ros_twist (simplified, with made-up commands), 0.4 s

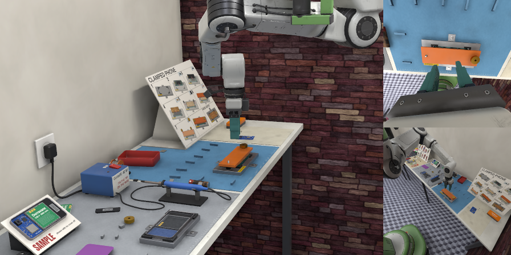R 701 -61 935, 0 0 -100, 22 -98 0, 42. Base. Camera 191 1609 1448, 36 -90 -27, -93 -36 -4

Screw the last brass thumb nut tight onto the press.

twist: {linear: {x: 0.000, y: 0.000, z: 0.000}, angular: {x: 0.00, y: 0.00, z: 0.00}}
gripper: {position: 0.042}
cmd_vel: {linear: {x: 0.002, y: 0.187}, angular: {z: 0.001}}
